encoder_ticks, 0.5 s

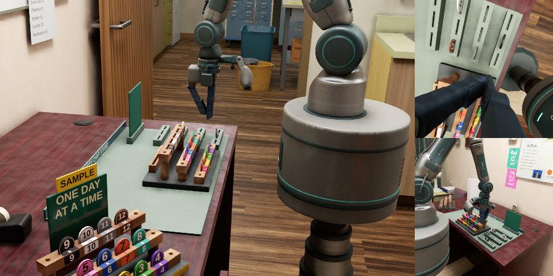R joints 4 26 134 0 20 -104, 411 -30 129, 0 0 -100, -99 -17 0, 0. Torso joints 194. Base. Camera -34 1436 616, 27 -90 -35, -95 -30 3
2099,2346,3572,2043,2270,865,0,194,0,0,2048

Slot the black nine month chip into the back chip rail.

2229,2415,3565,2051,2211,732,14,194,0,0,2048
